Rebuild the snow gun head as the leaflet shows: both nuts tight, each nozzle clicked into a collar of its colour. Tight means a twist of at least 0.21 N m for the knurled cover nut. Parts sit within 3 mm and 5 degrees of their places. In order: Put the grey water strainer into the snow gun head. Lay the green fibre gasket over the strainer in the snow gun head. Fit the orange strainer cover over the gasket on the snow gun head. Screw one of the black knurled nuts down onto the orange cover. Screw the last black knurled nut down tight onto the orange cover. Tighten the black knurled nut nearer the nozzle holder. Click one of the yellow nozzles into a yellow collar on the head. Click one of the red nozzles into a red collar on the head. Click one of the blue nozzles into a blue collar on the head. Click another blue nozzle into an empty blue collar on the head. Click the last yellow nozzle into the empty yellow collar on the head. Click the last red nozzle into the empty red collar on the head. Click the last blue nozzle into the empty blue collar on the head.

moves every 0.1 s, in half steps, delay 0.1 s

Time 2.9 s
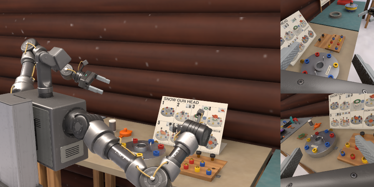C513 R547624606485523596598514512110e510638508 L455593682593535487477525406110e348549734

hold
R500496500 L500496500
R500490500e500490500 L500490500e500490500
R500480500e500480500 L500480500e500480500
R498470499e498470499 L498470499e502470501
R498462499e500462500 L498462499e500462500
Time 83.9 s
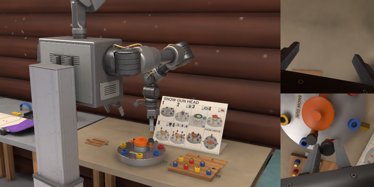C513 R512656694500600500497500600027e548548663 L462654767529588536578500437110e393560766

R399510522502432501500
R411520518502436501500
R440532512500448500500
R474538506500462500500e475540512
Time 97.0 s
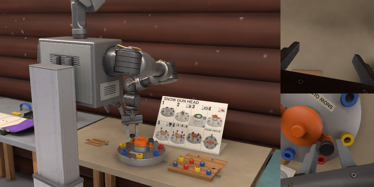C513 R488669699500600500407500463037e533571670 L462654767529588536578500437110e393560766

R500500500502384501500
R500498500500382500500
R500498500500384500500
R500500497500382500500e493484507
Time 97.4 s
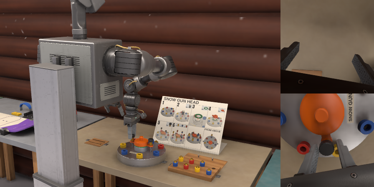C513 R488669699500600500465500406037e531565673 L462654767529588536578500437110e393560766

R500500500500384500500e500500500
R500500500500382500500
R500500500500384500500e500498500
R500498500500382500500e500498500
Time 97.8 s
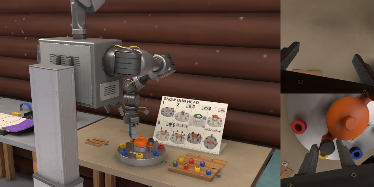C513 R488669699500600500545500411037e530563674 L462654767529588536578500437110e393561766

R501500498500382500500e500500500
R500500500500382500500e500500500
R500500500500384500500e500500500
R500500500500384500500e501504498
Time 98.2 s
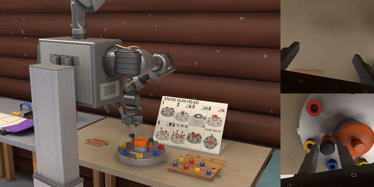C513 R488669699500600500597500474037e530563674 L462654767529588536578500437110e393560766

R500500500500384500500e500500500
R500500500500382500500e500500500
R500500500500382500500e500500500
R498498499500382500500e500500500
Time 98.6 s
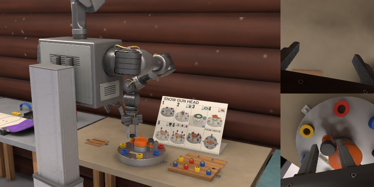C513 R488669699500600500585500553037e530563674 L462654767529588536578500437110e393561766

R501500498500384500500e505504496
R500500500500382500500e500500500
R500500500500382500500e500500500
R500500500500382500500
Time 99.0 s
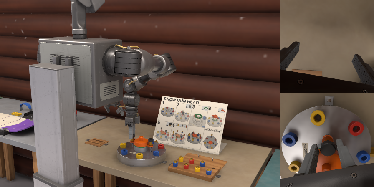C513 R488669699500600500518500598037e530563674 L462654767529588536578500437110e393560766

R500500500500384500500
R500498500500390500483
R500498500500428500500
R501500498500466500500
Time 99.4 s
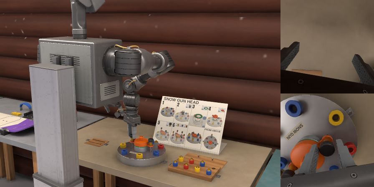C513 R488669699500600501441500580037e528559675 L462654767529588536578500437110e393560766

R500500500
hold
R500500500500500500491
hold
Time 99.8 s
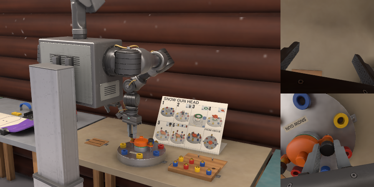C513 R488669699500600500429500570027e527558676 L462654767529588536578500437110e393560766

hold
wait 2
R500500500500544500500
R500500500500588500500
R500500500500610500500
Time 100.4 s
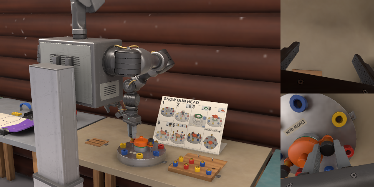C513 R488669699500600500444500583027e528558675 L462654767529588536578500437110e393560766

R500500500500608500500
R500500500500610500500
R500500497500610500500
R500500497500612500500
